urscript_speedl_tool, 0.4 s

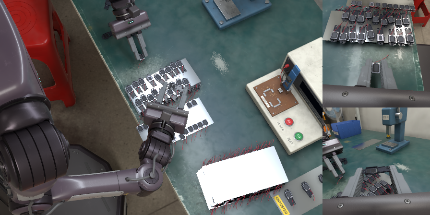R 48 1313 641, 26 17 95, 96 0 -26, 46. L -51 1399 802, 33 69 -65, -89 0 -45, 14. Camera 1437, 1 91 41, 100 -1 0

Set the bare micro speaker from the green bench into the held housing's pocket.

speedl(in_tool([0.000, 0.000, 0.000, 0.00, 0.00, 0.00]), a=5) # right
rq_move(170) # right
speedl(in_tool([0.007, 0.000, -0.008, 0.00, 0.00, 0.00]), a=5) # left
rq_move(227) # left
